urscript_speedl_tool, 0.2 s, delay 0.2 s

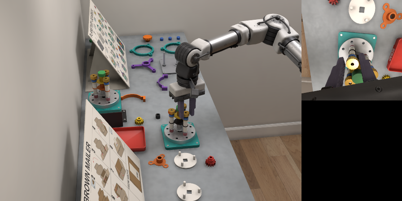R 102 814 1149, 0 100 0, -91 0 -41, 29. Base. Camera 1740, -1 55 83, 100 3 0

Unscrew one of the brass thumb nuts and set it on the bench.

speedl(in_tool([-0.001, 0.004, -0.001, -0.02, 0.00, 0.57]), a=5)
rq_move(222)
set_base([0.000, 0.000, 0.00])
